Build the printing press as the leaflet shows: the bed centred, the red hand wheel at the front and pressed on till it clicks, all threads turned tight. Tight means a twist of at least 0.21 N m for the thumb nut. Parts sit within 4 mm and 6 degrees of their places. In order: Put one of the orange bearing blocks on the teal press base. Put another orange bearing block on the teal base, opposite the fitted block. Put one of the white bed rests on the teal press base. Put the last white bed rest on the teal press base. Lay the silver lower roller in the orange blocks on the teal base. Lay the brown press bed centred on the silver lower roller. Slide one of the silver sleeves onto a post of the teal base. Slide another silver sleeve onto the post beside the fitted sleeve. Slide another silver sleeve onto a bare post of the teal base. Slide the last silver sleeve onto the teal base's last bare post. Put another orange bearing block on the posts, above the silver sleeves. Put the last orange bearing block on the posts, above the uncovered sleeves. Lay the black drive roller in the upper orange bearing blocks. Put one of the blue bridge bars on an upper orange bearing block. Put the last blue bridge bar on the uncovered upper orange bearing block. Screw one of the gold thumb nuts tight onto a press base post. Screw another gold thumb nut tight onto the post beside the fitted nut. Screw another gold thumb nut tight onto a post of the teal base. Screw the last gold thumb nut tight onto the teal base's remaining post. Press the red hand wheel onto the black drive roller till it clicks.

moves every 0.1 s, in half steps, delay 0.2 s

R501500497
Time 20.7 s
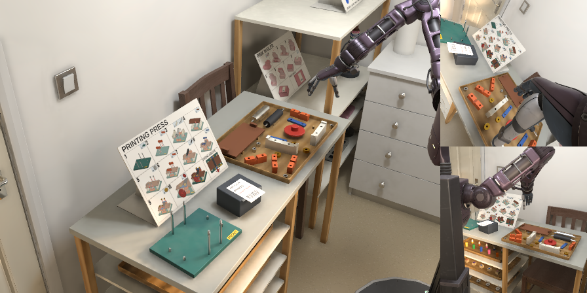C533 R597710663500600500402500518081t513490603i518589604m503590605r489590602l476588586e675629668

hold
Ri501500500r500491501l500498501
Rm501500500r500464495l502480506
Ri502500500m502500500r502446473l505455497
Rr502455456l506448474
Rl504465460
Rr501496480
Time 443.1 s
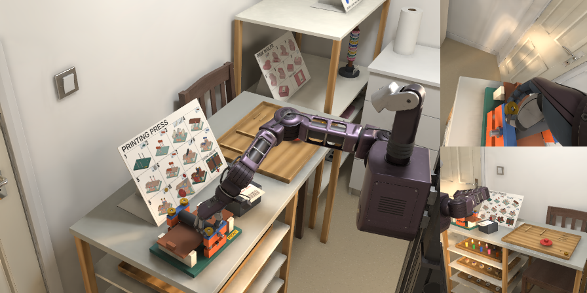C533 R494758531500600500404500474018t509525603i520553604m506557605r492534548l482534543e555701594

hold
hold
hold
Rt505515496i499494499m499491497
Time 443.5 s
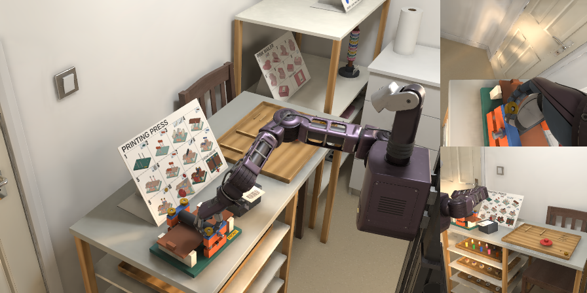C533 R494758531499600500401499487019t510524604i520554605m505557605r491535547l482535543e555701591

Rt500501500i500499500m500499500
Rt500498500i500502500m500502500
R500500504t500496500i500504500m500504500
Rt500496500i500504500m500504500
Rm500503500
Rt500498500i499502500m500500499
Rm500499500
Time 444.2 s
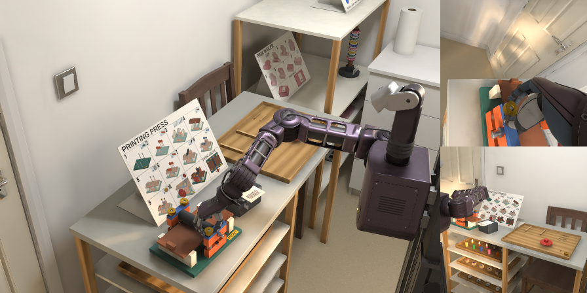C533 R494758532500600500401499487026t510521604i521558605m505561605r491535547l482535543e555701592

R502498499500484500500e501496506
R502500499500450500500t501498500r500500501l500499502
R502498499500420500500t502498500r500499503l500498503
R500500500500406500500i500501500l500498505
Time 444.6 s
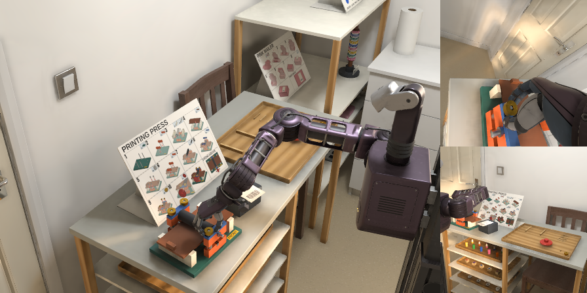C533 R494758532500600500402500481029t510519604i520560605m505561605r491535547l482535543e555701592

R499496498499420503500r500499506l500500503
R499498498499454503500t501500501l501500503
R501498497499482503500
Rr500500502
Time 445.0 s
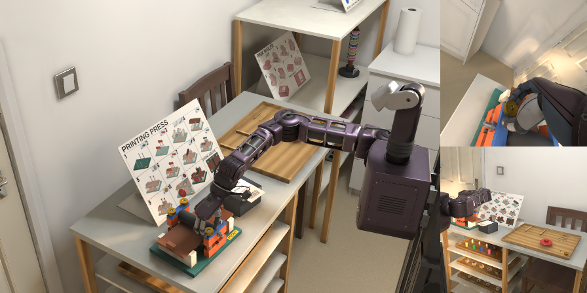C533 R494758532500600500425500433031t512517604i520561605m505561605r491534552l481533547e556704597

Rt500505500i500496500m500495500r500500502l500499502
Rt500506500
Rt500506500i500496500m500495500l500500501
Rt500505500i500496500m500494500
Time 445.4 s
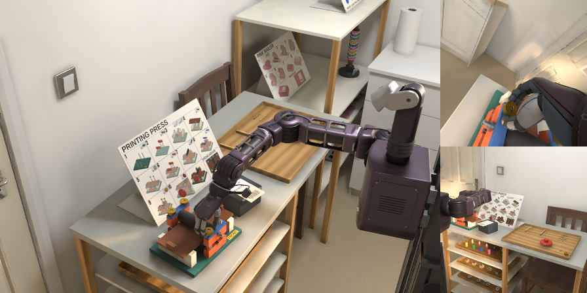C533 R494758532499600499428499431027t512519605i520559605m505559605r491534555l482533550e556705597

Rt500500499i500498501m500499500
Rt501510497i500496499m500495498r500500499l501500499
Rt502522492i499491497m500490495r500500497l501500498
Rt504530488i498486495m499486493
Rl501500498
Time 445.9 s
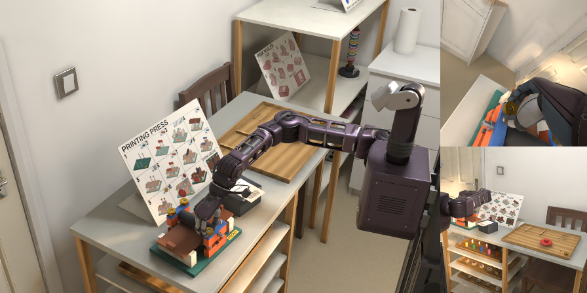C533 R494758532499600499428499431021t512522604i520556606m505556606r491534555l482533550e556705597

Ri498486495m499486494r500500498l500500498
R503498498502508499500r500500498
R503498498502522499500r500500498l500500498e501476497
R502498496500536500500
R502498496500544500500r500500498l501501498
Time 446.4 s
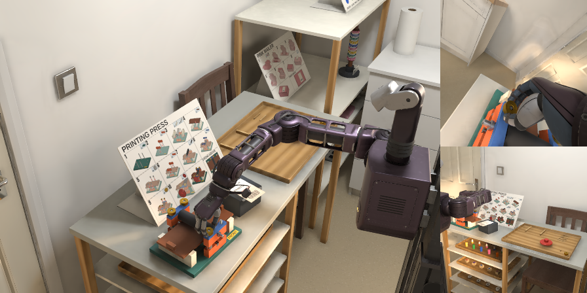C533 R494758532500600500426500433018t512524604i520556605m504555605r492534552l482533547e556704597

R502498499500546500500
R502498499500546500500
R502498499500546500500t510527489r500501498l500500498
R500498500500546500500
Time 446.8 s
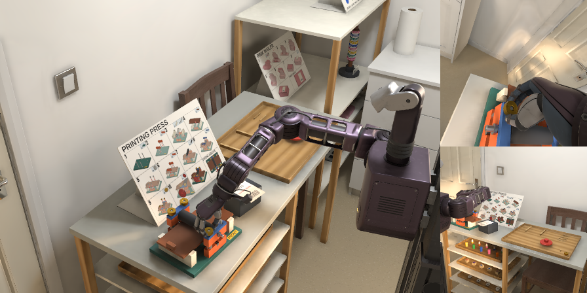C533 R494758532500600500412500453018t508525604i520555605m505555605r492534550l483534545e556700595

R500498500500546500500
R502498499500546500500t513527489r500501499l500501499
R502498499500538500500
R502498499502522499500t515528489
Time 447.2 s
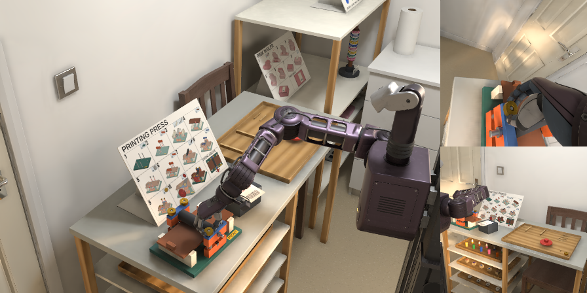C533 R494758532499600500402499480017t506525603i521554604m505556605r492534548l482534543e555699592

hold
Rt516528488m500485493r499501499
R502498499500502500500
Rt517528487i497487495m499485493
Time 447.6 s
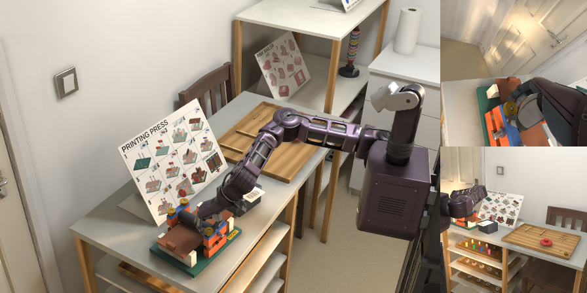C533 R494758532500600500400500497017t506525604i521554604m506556605r491535547l482535543e554699589

Rt514523491i497489496m498488495
Rt506509498i499496499m499495498
Rt499499500i500501500m501501500
Rt500497500i500503500m501503500
Rt500495500i500505500m501505500
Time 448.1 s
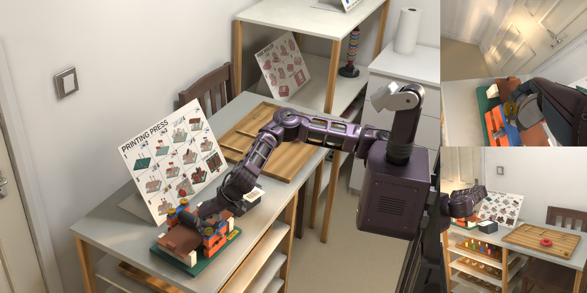C533 R494758532500600500400500497018t507525604i521555605m505556605r491536547l482535543e554699589

Rt504489500i500511500m500510500r500500501l500499501
Rt505490501i499510501m499507500r501498505l500498504
Rt505494501i499504501m499503500r500499504l500499503
R502498499r500499503l500500504
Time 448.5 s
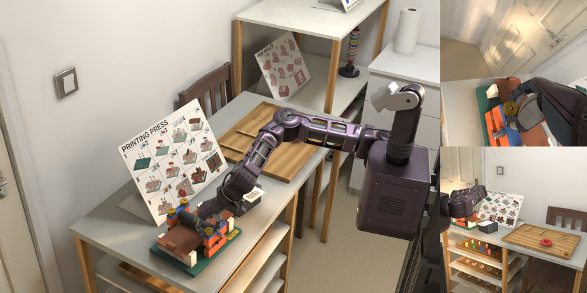C533 R494757532500600500400500498029t507519604i521560605m507561605r491536547l482535543e554699589

R504486502t502501500r500498503l501500504
R510472508500502500500r500498503
R526460531500506500500t501501500l501499502e515462531
R546456554500512500500r500500501l500500501e528460560
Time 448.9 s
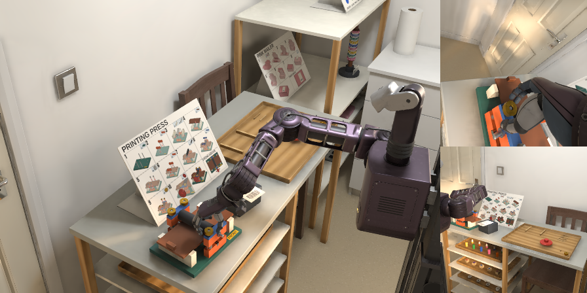C533 R494757532500600500400500498039t511513605i520565606m506565605r491534552l482533547e554699589

R562468577500516500500r500501501l500500501e539464577
R571484588500520500500e546478585
R574496593502520499500r500501501e551472579
R574500593501520497500e557464573
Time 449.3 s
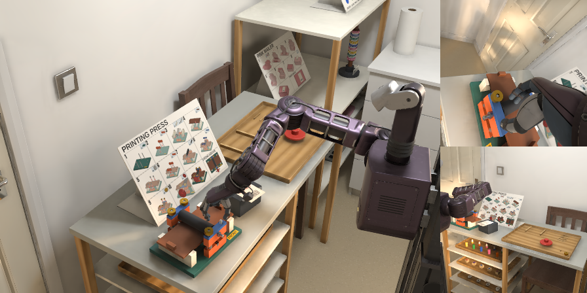C533 R501750541499600500400499504038t512514605i520565606m506565605r492533554l482533550e559692599

R574502593501520497500e562472572
R574502593499522498500e567466566
R574502593500520500500e572470563
R576502592502520499500
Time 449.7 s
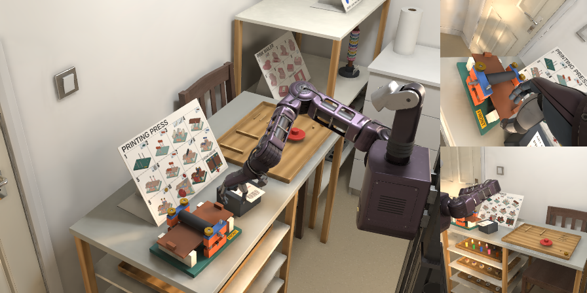C533 R515749560500600500402500518038t512514605i520565606m506565605r492534555l482533550e569687614

R575500590502520499500
R573500591501520497500
R573502591501520497500
R573502591502520499500e604516558
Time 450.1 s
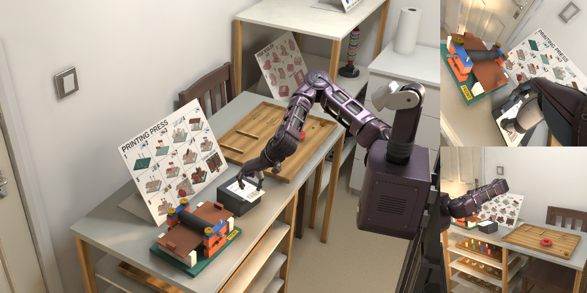C533 R529750578499600500405499531038t512514605i520565606m506565605r492534555l482533550e584684627

R573502591502520499500e612520551
R573502591500520500500e622530544
R573502591500520500500
R572502589502520499500
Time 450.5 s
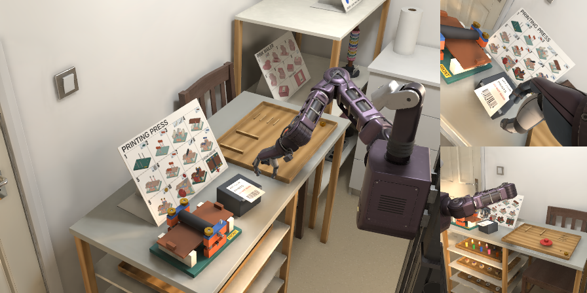C533 R542750596499600500410500543038t512514605i520565606m506565605r492534555l482533550e603687639

R569502589502520499500
R567504585502518499500
R559506576500514500500
R548508562502510499500
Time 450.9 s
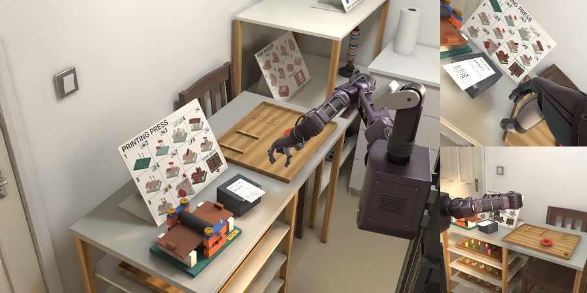C533 R556750614499600500416500555038t512514605i520565606m506565605r492534555l482533550e628697645

R534508543502508499500
R520506525
R509504511
hold
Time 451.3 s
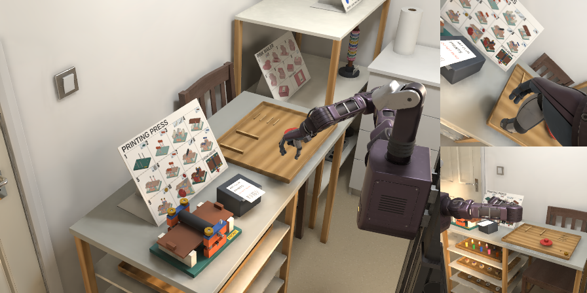C533 R566752627500600500421500561038t512514605i520565606m506565605r492534555l482533550e646707643

hold
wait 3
R497500499
R496500498
hold
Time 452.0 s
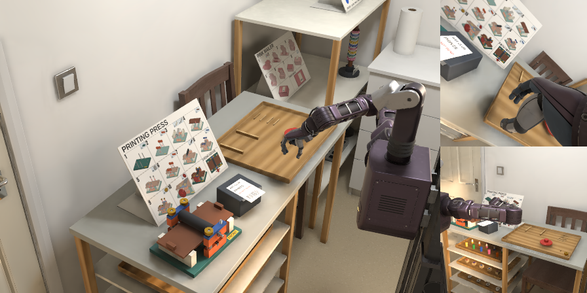C533 R567753629500600500421500562038t512514605i520565606m506565605r492534555l482533550e648709643

hold
hold
B499500501
B494496509
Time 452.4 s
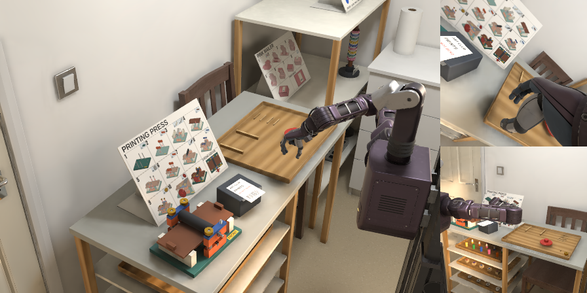C533 R567753629500600500421500561038t512514605i520565606m506565605r492534555l482533550e648708643

B483489525
B471480543
B461473556
B458470561
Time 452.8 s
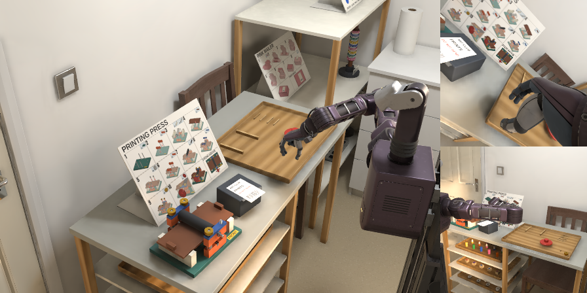C533 R566753627500600500418500558038t512514605i520565606m506565605r492534555l482533550e647708644

R502498499 B460472559
B468477548
B479485533
hold
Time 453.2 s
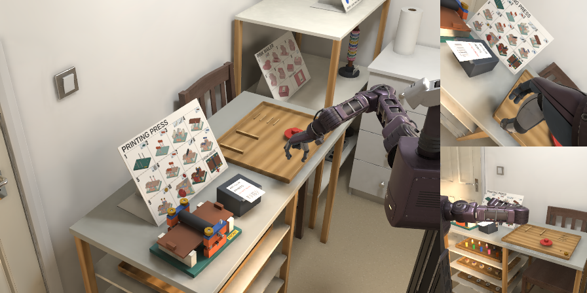C533 R571752621500600500410500543038t512514605i520565606m506565605r492534555l482533550e646709652

hold
hold
hold
hold
